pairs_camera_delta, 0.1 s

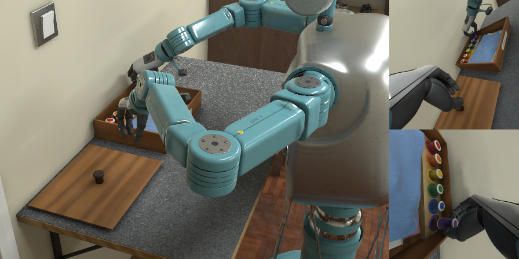R -170 -163 1704, -14 45 88, -98 7 -19, 21, tips 16 28 125, 21 66 125, 4 63 125. L -157 12 1289, -11 82 56, 60 50 -62, 18, tips 15 -31 124, 21 -64 125, 4 -64 125. Base. Camera 845, 1 -85 -53

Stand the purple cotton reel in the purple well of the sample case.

R: position x=+0 y=+6 z=+4 rotation rx=+0.0 ry=-0.1 rz=+0.0 grip=-15 thumb thumb_x=+1 thumb_y=+13 thumb_z=-3 index index_x=-1 index_y=-9 index_z=-2 middle middle_x=+0 middle_y=-4 middle_z=-2 | L: position x=+0 y=+0 z=+0 grip=+1 thumb thumb_x=+0 thumb_y=+1 thumb_z=+0 index index_x=+0 index_y=+0 index_z=+0 | base forward=+0 left=+0 turn_left=+0.0
